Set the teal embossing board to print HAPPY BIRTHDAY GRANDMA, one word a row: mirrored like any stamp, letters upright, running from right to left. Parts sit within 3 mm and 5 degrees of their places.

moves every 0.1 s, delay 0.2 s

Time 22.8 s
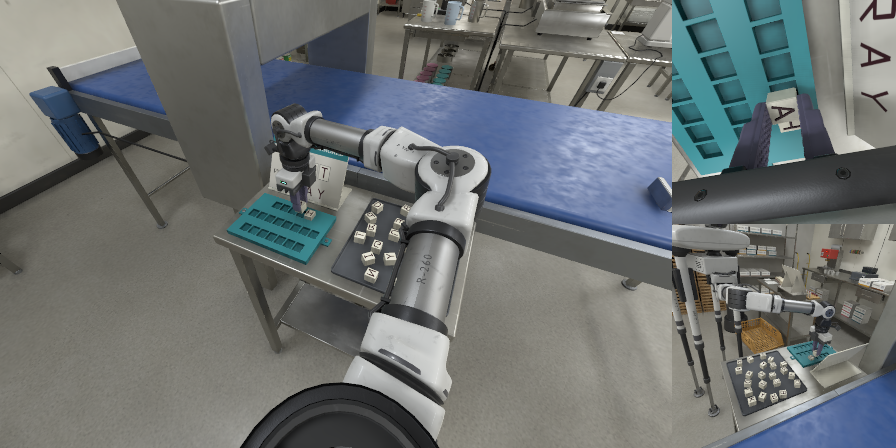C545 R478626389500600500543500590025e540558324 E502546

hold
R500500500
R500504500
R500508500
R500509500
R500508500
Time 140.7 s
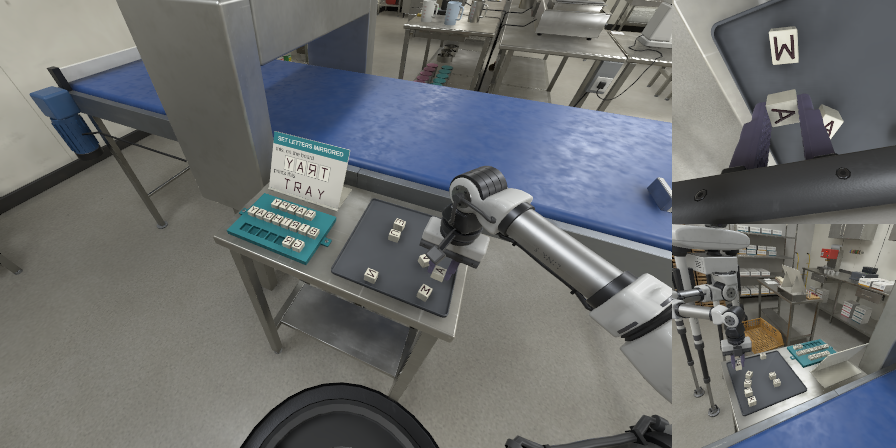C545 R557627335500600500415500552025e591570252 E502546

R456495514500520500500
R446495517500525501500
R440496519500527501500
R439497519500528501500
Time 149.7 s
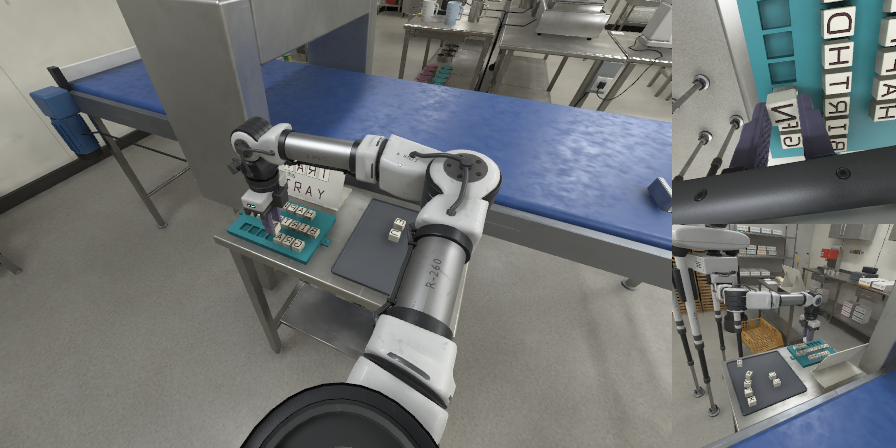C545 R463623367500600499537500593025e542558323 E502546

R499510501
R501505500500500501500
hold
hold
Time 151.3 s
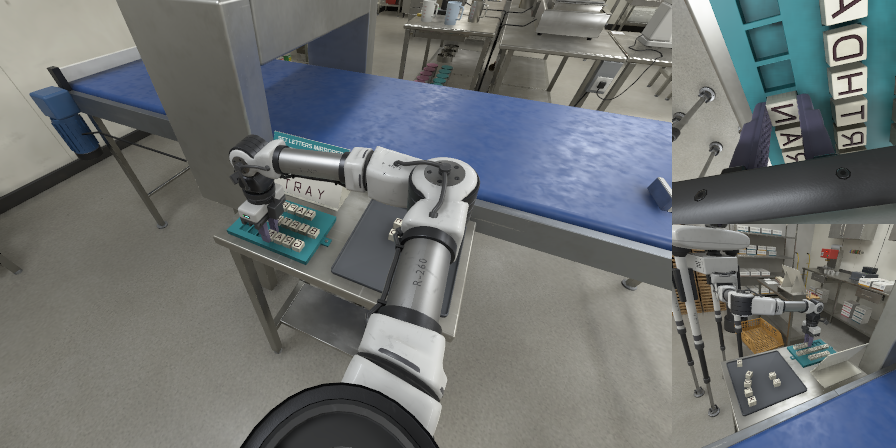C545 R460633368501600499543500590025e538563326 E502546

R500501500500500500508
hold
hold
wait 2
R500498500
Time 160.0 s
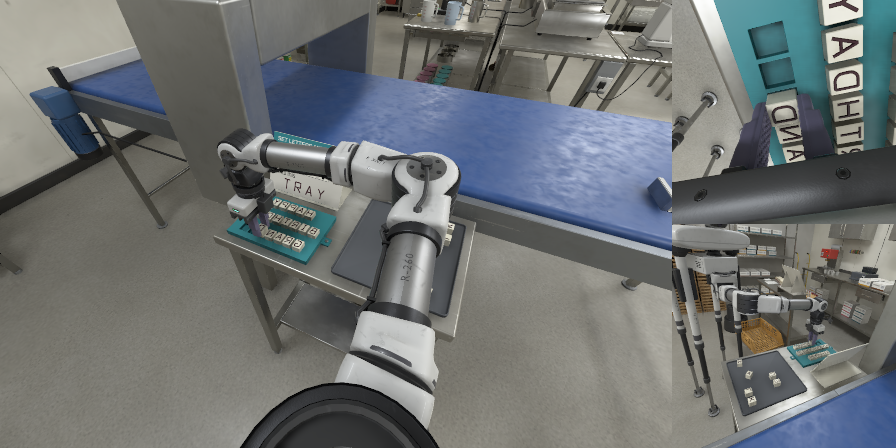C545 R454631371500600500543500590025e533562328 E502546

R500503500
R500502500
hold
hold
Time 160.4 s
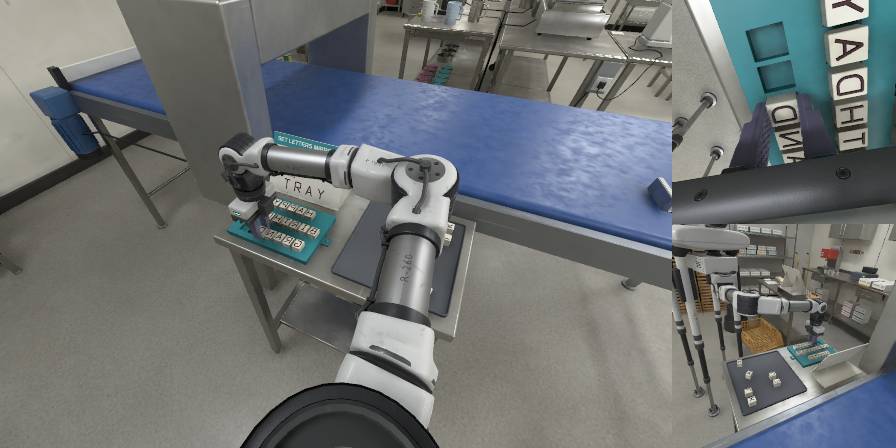C545 R454633371500600500543500590025e533564329 E502546

R501500500499500500510
R501500500499500500508
hold
R500500500
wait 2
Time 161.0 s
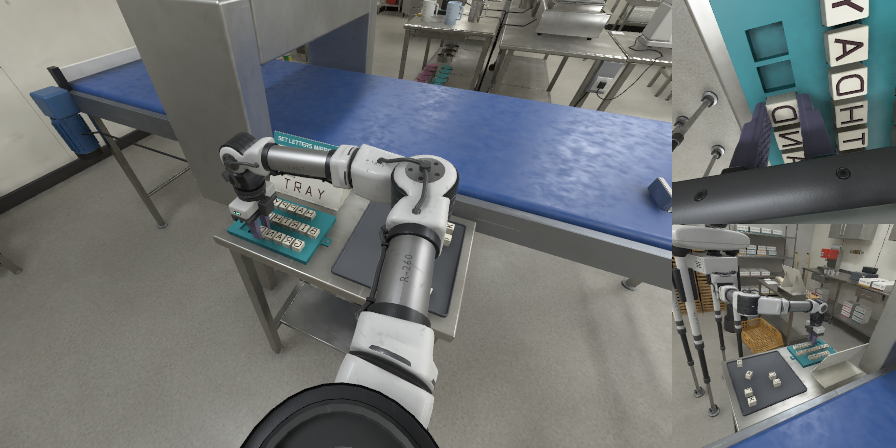C545 R454633371500600499543501590030e533564329 E502546

R500496500
R500489500
R504487498
R510489496
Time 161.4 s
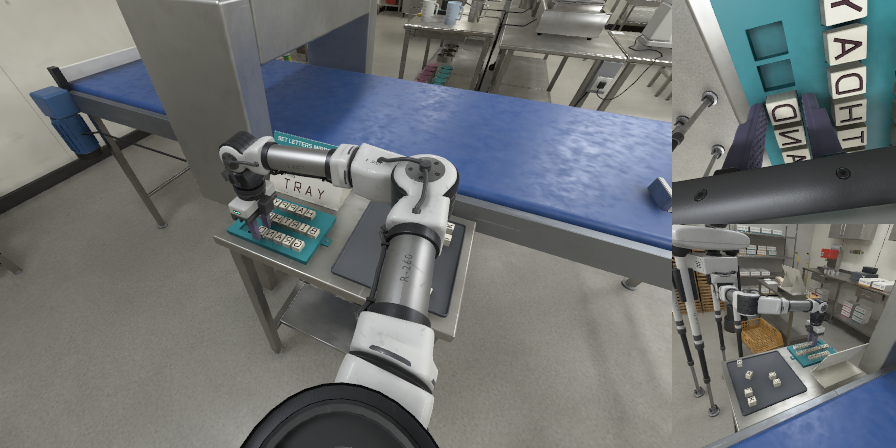C545 R454632371500600499543501590033e532563329 E502546

R520492491500501500500
R530494486500502500500
R540495482500503500500
R549495478500504500500e546497472
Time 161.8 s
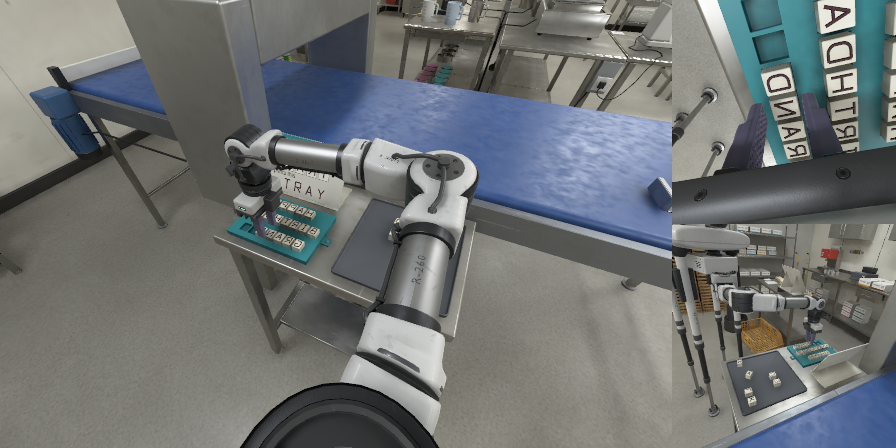C545 R461627368500600499544501590033e537560326 E502546

R554496475500504500500
R556497474500504500500
R556498474499504499500
R556499475499504499500
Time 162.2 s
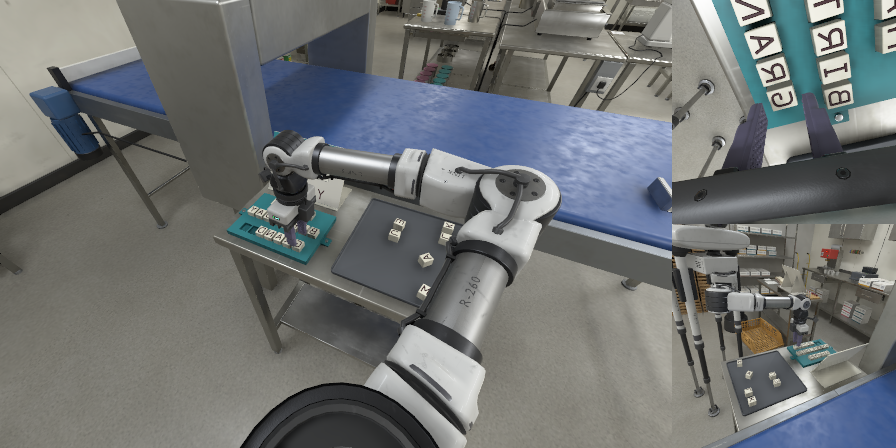C545 R482625358500600500549500587033e556559314 E502546

R556499475499504500500
R556500475500504500500
R556500475500504500500
R555501475499504499500
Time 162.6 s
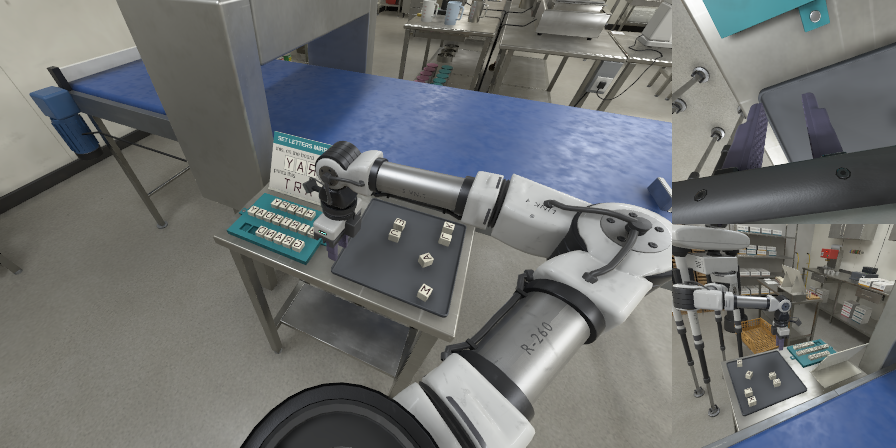C545 R503625348500600500554500584033e574557294 E502546

R555502474499504499500
R556503474500504499500
R552503476500503500500
R545504480500503500500
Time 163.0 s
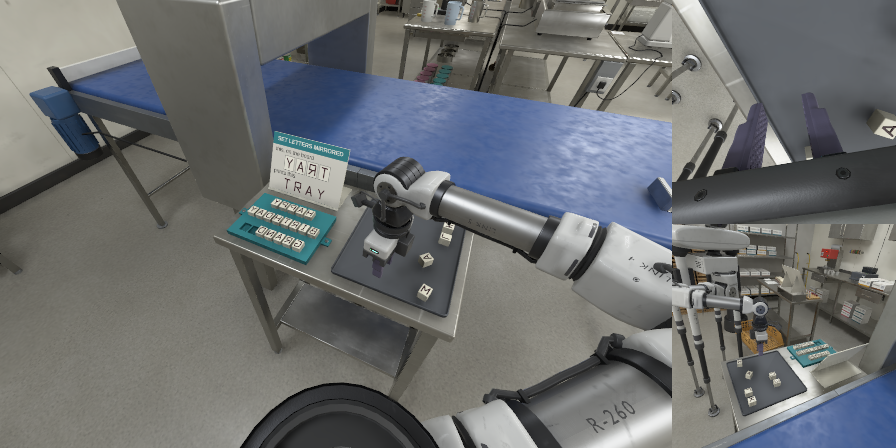C545 R529625336500600500559500581033e586557270 E502546

R534505485
R524506489499502499500
R515505493
Re501504495
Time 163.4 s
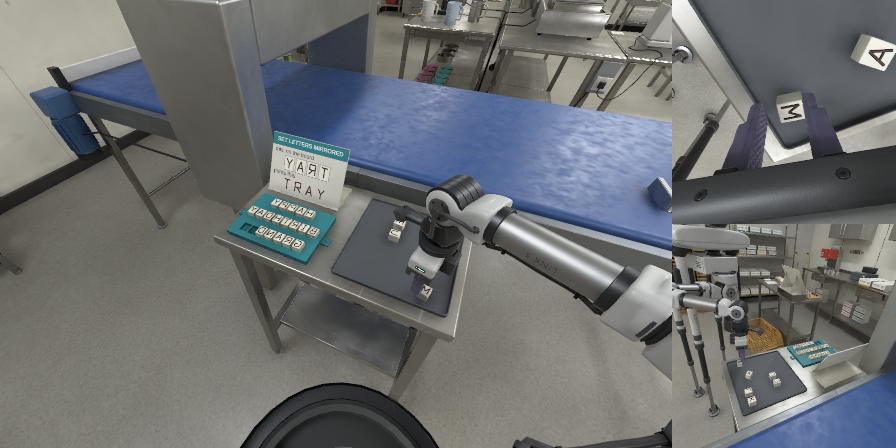C545 R547627327500600500562500578033e590559250 E502546

R501501500
hold
hold
R500503501
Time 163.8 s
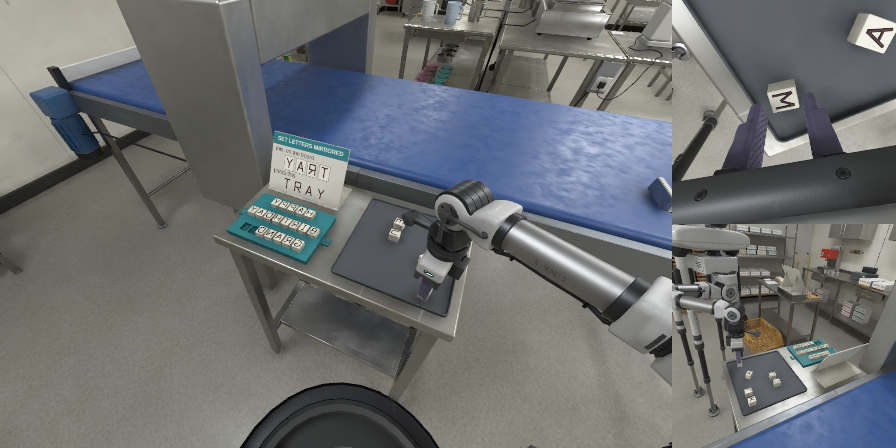C545 R549628326500600500563500578033e590560247 E502546

R499506502
R499508501
R500508501
R500507500
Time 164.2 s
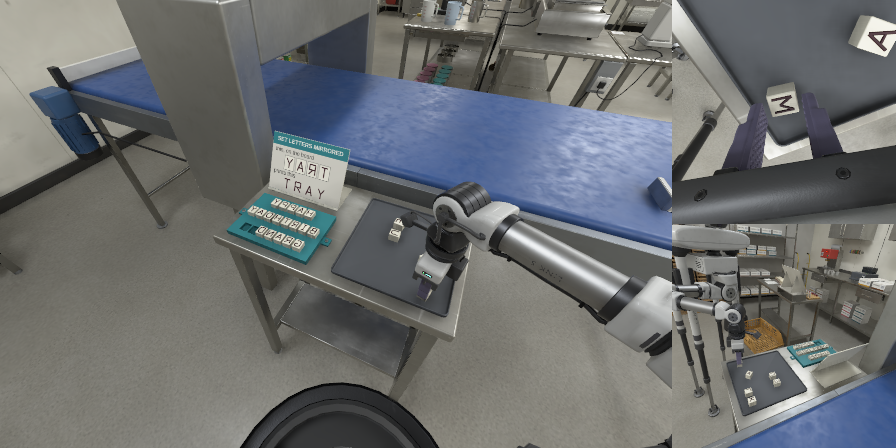C545 R549630327500600500563500578033e590561248 E502546

R500506500
R500504500
R500503500
hold
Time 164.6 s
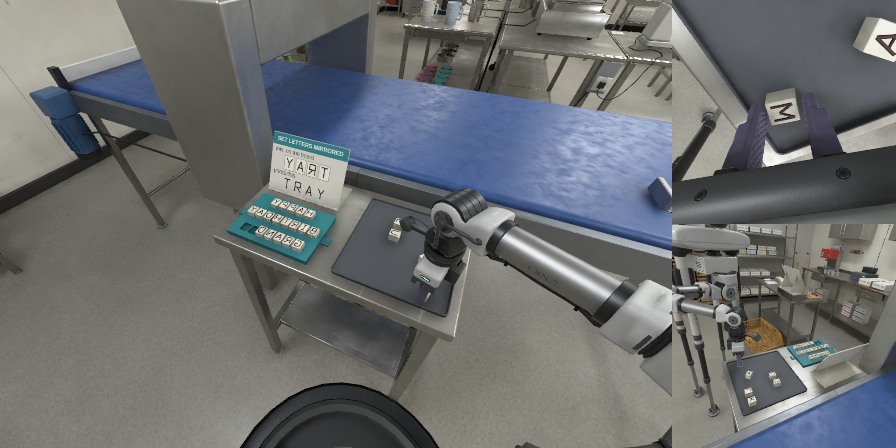C545 R549633327500600500563500578033e590562248 E502546

hold
hold
R500500500500499500467
hold
hold
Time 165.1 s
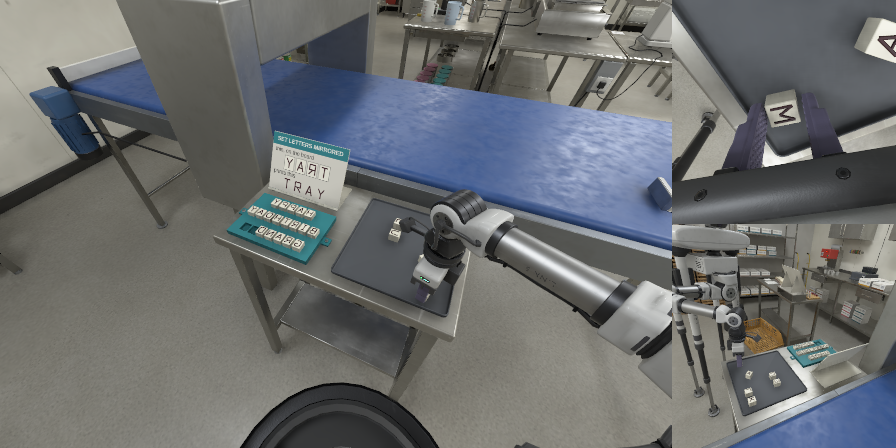C545 R549633327500600500563500578033e590562248 E502546

hold
hold
hold
hold
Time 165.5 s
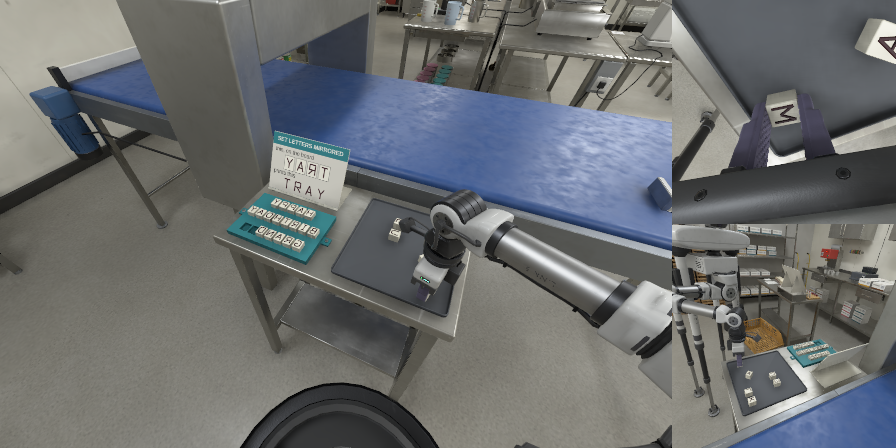C545 R549633327500600500562500578025e590562248 E502546

hold
R500497500
R500491500
R500486500
R500484500
R496486502
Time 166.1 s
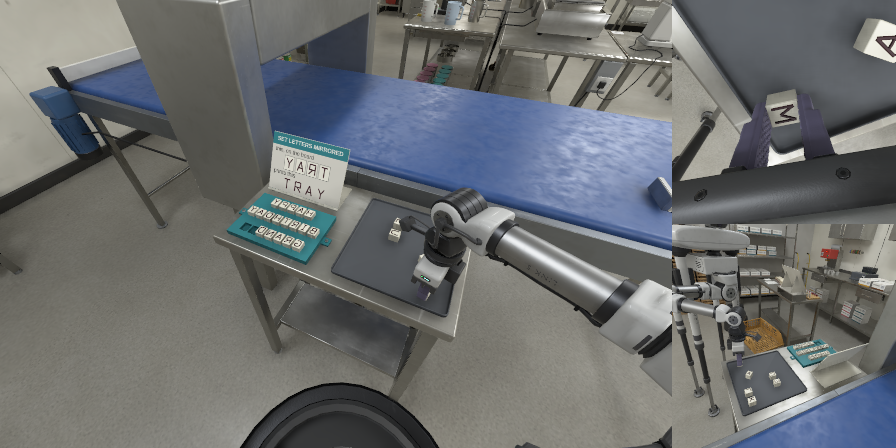C545 R549631327500600500562500578025e590562248 E502546

R489490505
R478493510500499500500
R468495515500498500500
R457495519500497500500
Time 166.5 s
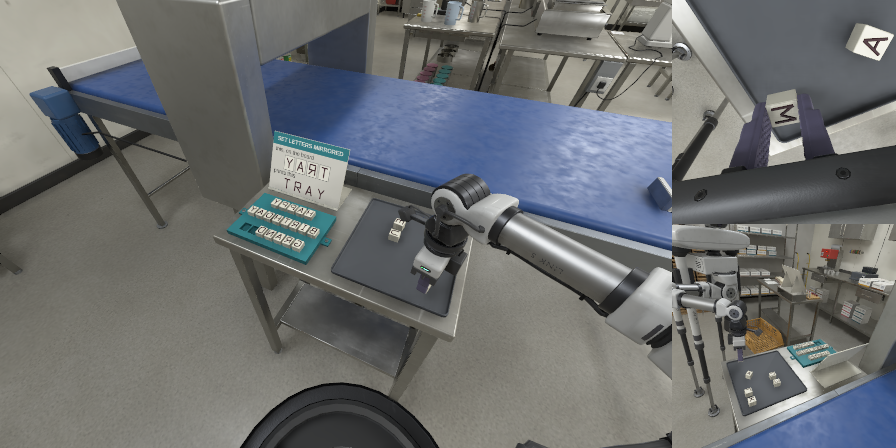C545 R547626328500600500562500578025e590559249 E502546

R448496523500496501500
R442496526501496501500
R441497527501496500500
R441497527500496500500
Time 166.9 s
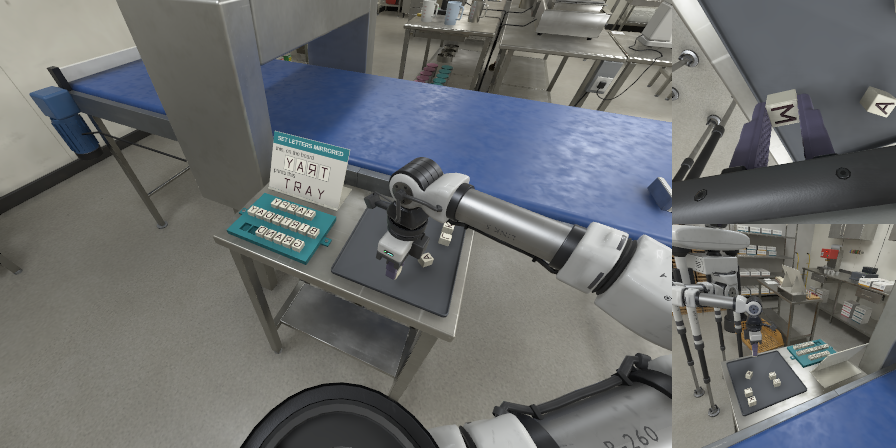C545 R530623336500600499559500581025e586556267 E502546

R441497527500497501500
R441498527501497501500
R441498527501496501500e460504551
R441499527500496501500
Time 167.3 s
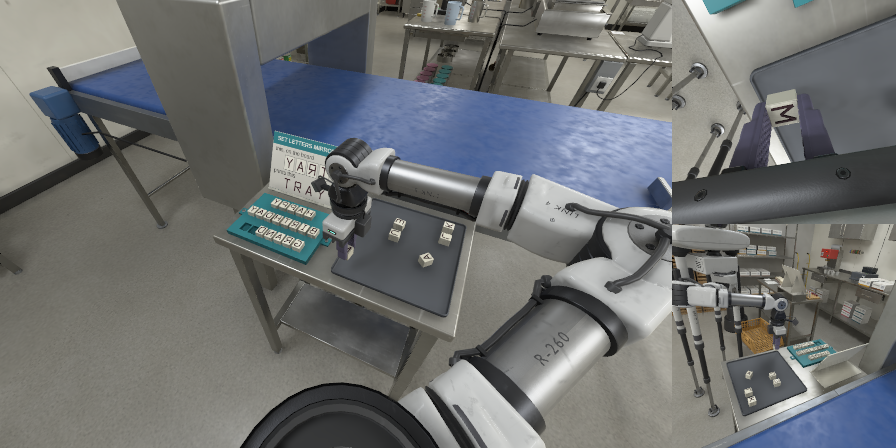C545 R504622348500600499555500584025e574555293 E502546

R441500526500496500500
R441500526501496500500
R441500527501496501500
R446501525501496501500
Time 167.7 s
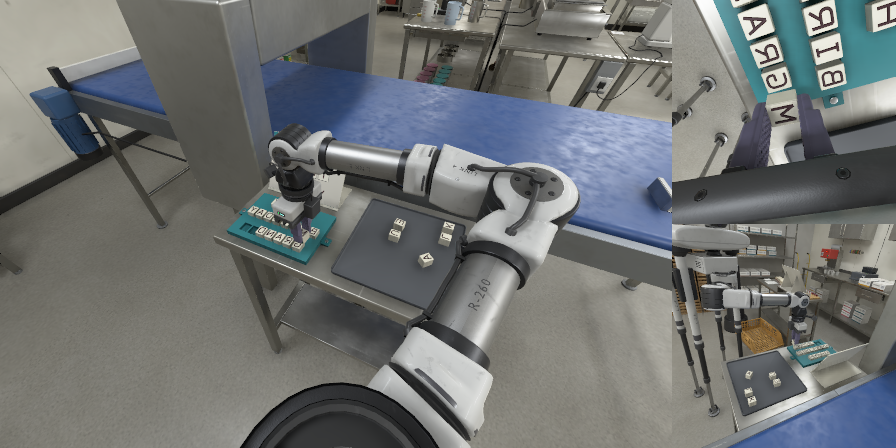C545 R479622360500600499550501587025e555556314 E502546

R453502522501497500500
R464503517501498500500
R475504512
R486506508500499501500
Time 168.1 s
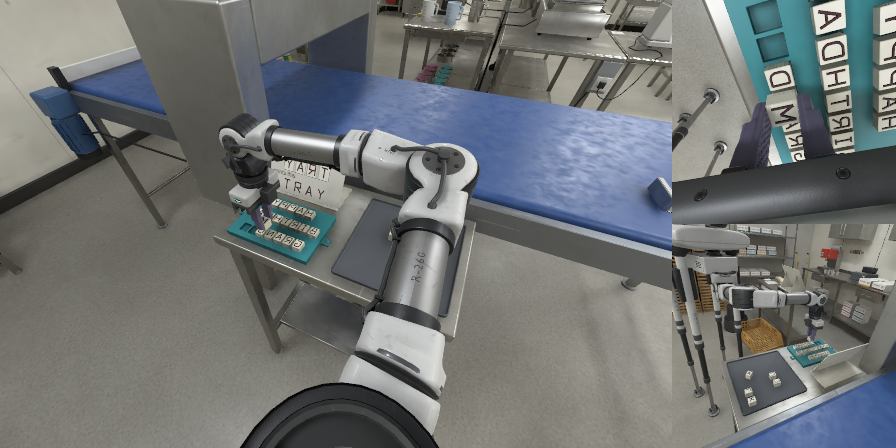C545 R456623371500600500545500589025e534558327 E502546

R494510504
R499510501
R501505500
R501501500
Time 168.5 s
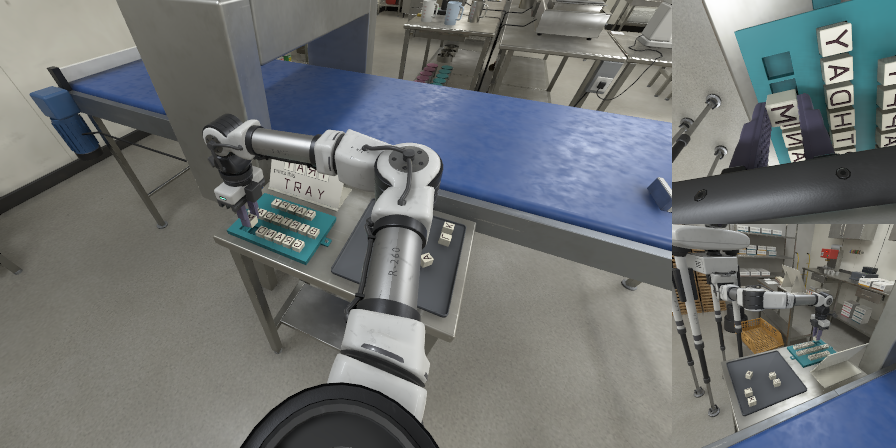C545 R448626374500600499543501590025e526560330 E502546

hold
hold
R500505500
R500509500
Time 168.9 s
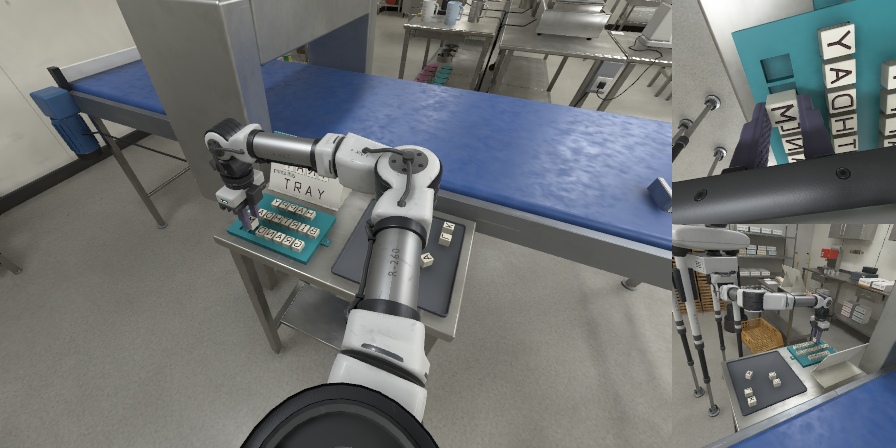C545 R448627374500600500543500590025e526561330 E502546

R500511500
R500509500
R500507500
R500506500
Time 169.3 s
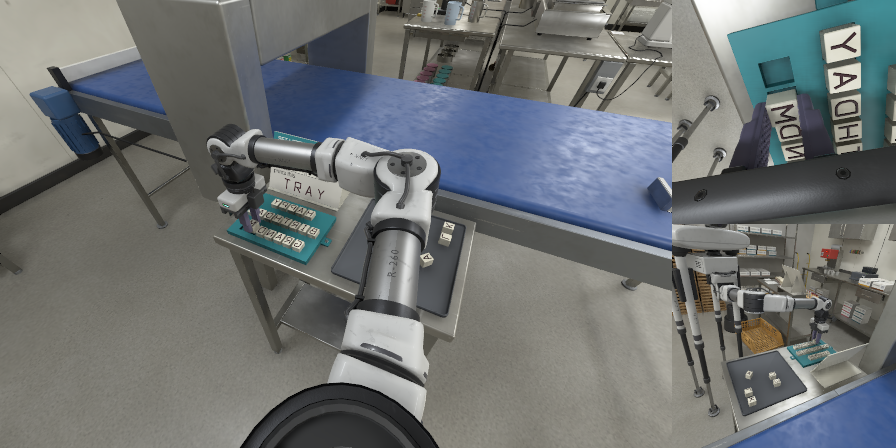C545 R448631374500600500543500590025e526562331 E502546

R500505500
R500504500
hold
hold
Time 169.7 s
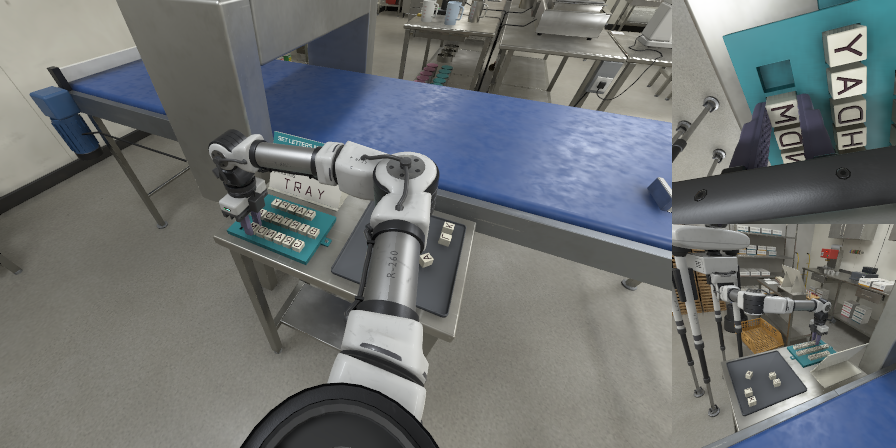C545 R448633374500600500543500590025e526564331 E502546

R500501500500500499510
hold
hold
R500500500
R500498500
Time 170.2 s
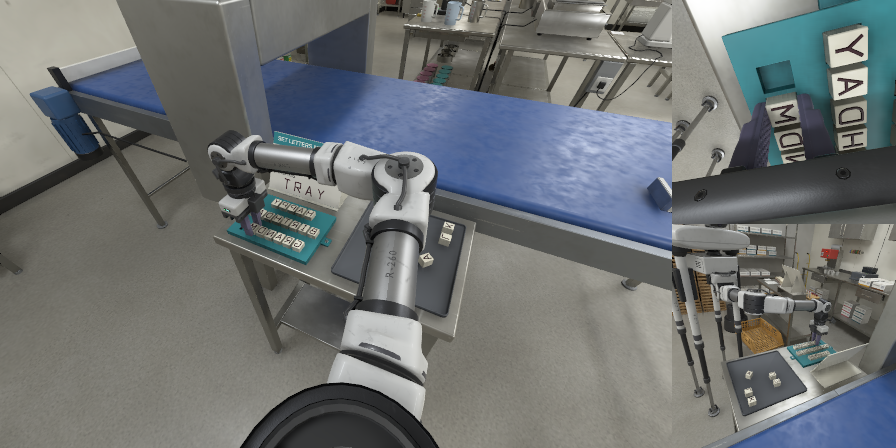C545 R448633374501600500543500590032e526564331 E502546

R500492500
R501487500
R508487498500496501500
R517491496500490500500
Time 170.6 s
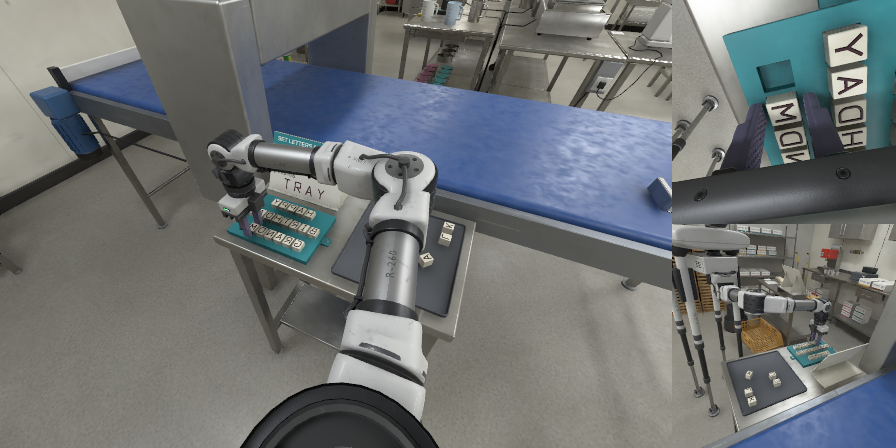C545 R448632374501600500543500590035e526563331 E502546

R529493494500482500500
R539494492500476500500
R550495489500469500500
R558496487500464499500
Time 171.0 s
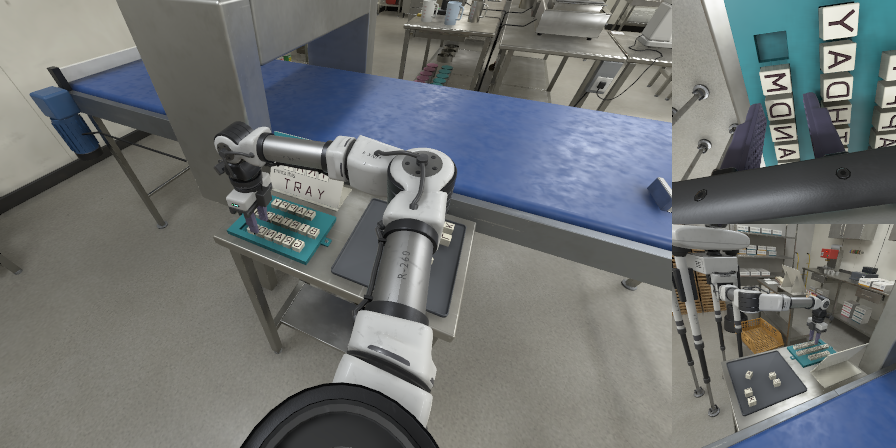C545 R455628373500600500530500596035e533561328 E502546

R562496486500462499500
R562496486500462499500
R562498486500462500500
R562499486500461500500
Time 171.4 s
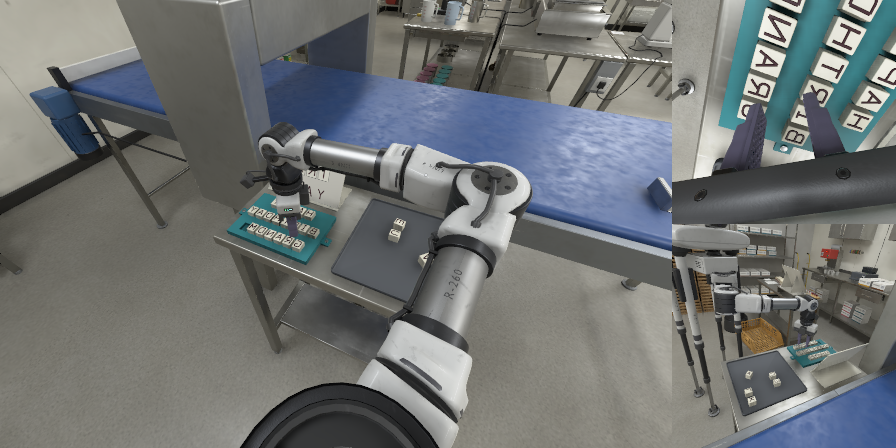C545 R476626368500600500486500599035e553560317 E502546

R563499486499461499500e538510459
R562500486499461498500e533510459
R562501486500462499500e530507456
R562501486500462499500
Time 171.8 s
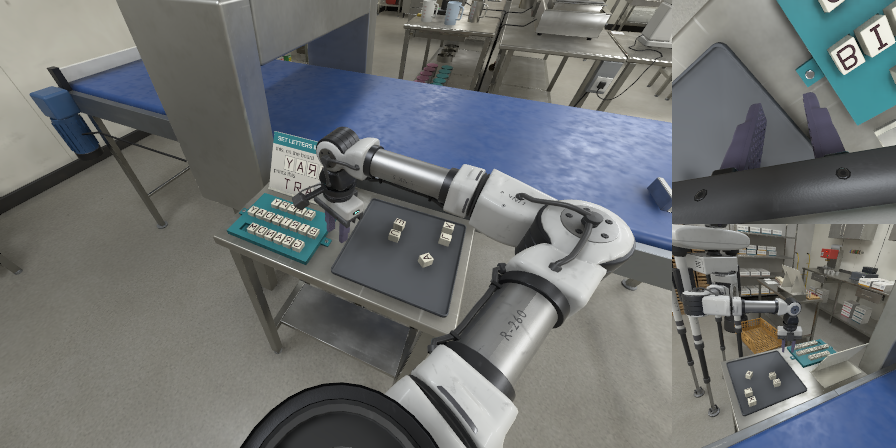C545 R506625360499600500429499571035e572563299 E502546

R562501486500461499500
R561502486500462499500
R554504488500466499500
R545505490500472499500
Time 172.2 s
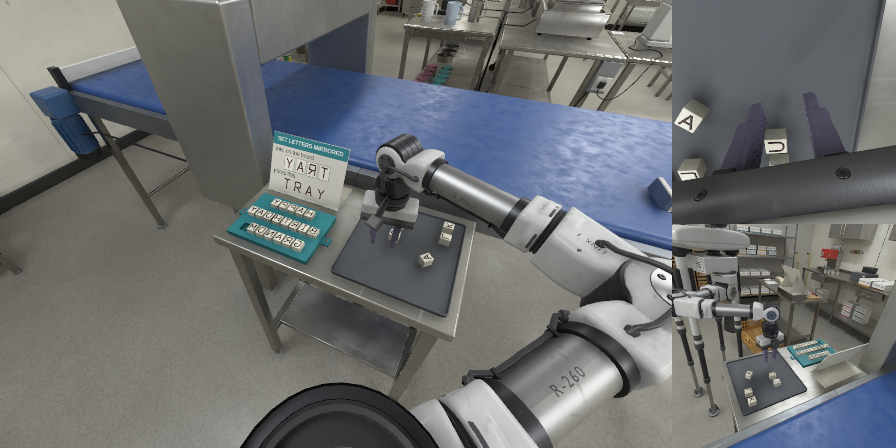C545 R532625354499600500402499521035e583566280 E502546

R532505493499479499500
R522505495499486499500
R511504498500493499500
hold
